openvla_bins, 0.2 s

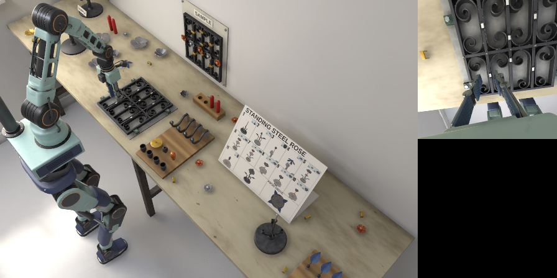R -461 -214 1927, 0 61 79, 75 53 -40, 33. Base. Camera 1468, 0 -60 -80

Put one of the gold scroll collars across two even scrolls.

119 100 140 128 94 83 61 128 128 128
